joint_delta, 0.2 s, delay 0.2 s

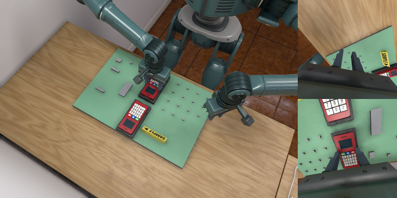R joints 94 25 -108 109 -93 73 -96, 388 -59 60, 0 0 -100, 0 -100 0, 50. L joints 92 51 -97 113 -91 84 -68, 419 203 114, 0 0 -100, 77 -64 0, 26. Torso joints 419. Base. Camera 791 139 838, -39 -21 -90, -49 87 1

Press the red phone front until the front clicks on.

R495501496518489497519500 B500500500
